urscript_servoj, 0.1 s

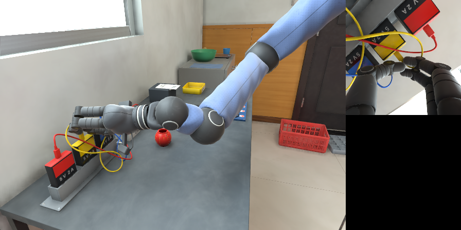R joints 39 23 -86 96 59 -47 -17, 867 33 141, 97 8 -22, 9 73 67, 0, tips 0 -7 158, 15 9 160, -15 3 160. Torso joints 864. Base. Camera 456 441 397, 31 -86 -40, -95 -32 -3
servoj([0.6855, 0.4057, -1.4924, 1.6822, 1.0281, -0.8207, -0.2887])
rq_move(255)
set_thumb([0.000, -0.007, 0.158])
set_index([0.015, 0.009, 0.160])
set_middle([-0.015, 0.003, 0.160])
set_torso([0.864])
set_base([0.000, 0.000, 0.0000])

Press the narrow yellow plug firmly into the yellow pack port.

servoj([0.6848, 0.4034, -1.4926, 1.6784, 1.0292, -0.8178, -0.2878])
set_thumb([0.000, -0.005, 0.157])
set_index([0.015, 0.006, 0.158])
set_middle([-0.015, 0.001, 0.158])
set_base([0.000, 0.000, -0.0004])
